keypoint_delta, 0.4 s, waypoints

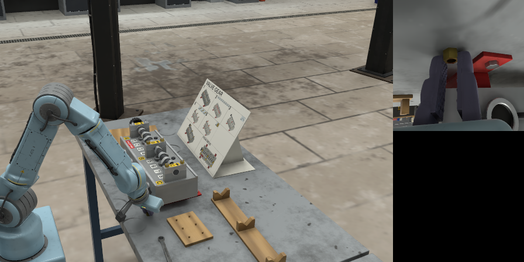R -159 904 1236, 20 91 37, -88 -1 48, 12. Base. Camera 922, 1 43 90, 100 -1 0

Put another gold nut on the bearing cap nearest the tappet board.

R499362509485500507505501493 B500500500
